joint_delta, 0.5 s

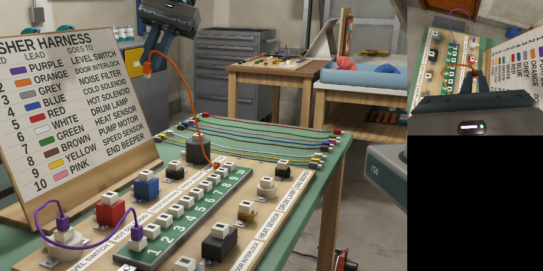R joints -9 28 -22 79 44 59 82, 697 34 301, 40 39 -83, 89 -37 25, 13. Torso joints 524. Base. Camera 672 871 417, -9 -95 -30, -100 9 0

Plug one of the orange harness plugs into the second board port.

R465553551584634395492487 B500500500
